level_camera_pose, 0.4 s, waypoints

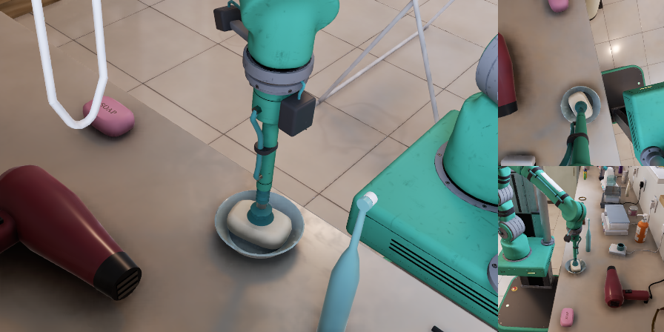R 54 579 546, 0 100 0, 71 0 70, 0. Camera 1425, 5 67 74, 100 -7 0
R514645386500600500571500570000

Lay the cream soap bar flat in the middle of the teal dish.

R513646386500600500571500570040
